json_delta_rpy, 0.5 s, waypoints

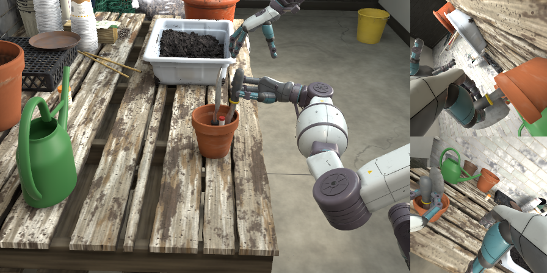R 677 -458 257, 0 0 -100, 100 0 0, 119, tips 21 -14 152, 30 130 154, 6 130 155. L 739 -230 219, 94 33 12, -33 94 1, 24, tips 22 -36 153, 29 -80 154, 6 -81 154. Camera 830 1143 888, 1 -85 -52, -100 -2 2

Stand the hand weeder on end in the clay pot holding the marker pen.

{"right": {"position": {"x": -0.2, "y": -0.1, "z": 0.1}}, "left": {"position": {"x": -1.0, "y": -0.7, "z": -14.1}, "rotation": {"roll": 0.1, "pitch": 0.1, "yaw": -0.1}, "grip": 0.08, "thumb": {"thumb_x": -0.3, "thumb_y": -15.1, "thumb_z": -4.0}, "index": {"index_x": 0.6, "index_y": 8.0, "index_z": -2.4}, "middle": {"middle_x": 0.5, "middle_y": 5.7, "middle_z": -2.1}}}
